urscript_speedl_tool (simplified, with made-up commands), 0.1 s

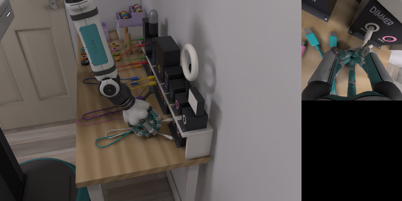R -6 667 709, 55 84 2, -21 17 -96, 9, tips 0 -13 144, 12 -4 143, 8 10 144, -6 9 143, -10 -4 142. Base. Camera 682, -1 60 80, 100 2 0

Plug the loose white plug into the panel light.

speedl(in_tool([0.000, 0.000, 0.000, 0.00, 0.00, 0.00]), a=5)
rq_move(244)
set_thumb([0.000, 0.000, 0.000])
set_index([-0.016, 0.007, -0.005])
set_middle([-0.008, -0.013, -0.006])
set_ring([0.012, -0.003, -0.004])
set_little([0.000, 0.000, 0.000])
set_base([0.000, 0.000, 0.00])
